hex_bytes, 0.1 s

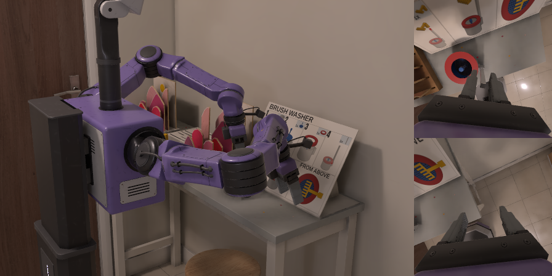R 239 653 1438, 32 94 12, 37 0 -93, 72. L 115 645 1705, 18 98 2, 9 0 -100, 28. Base. Camera 1595, 0 32 95, 100 0 0

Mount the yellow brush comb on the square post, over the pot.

8008008008008008003AE800800800800800800B36800800800
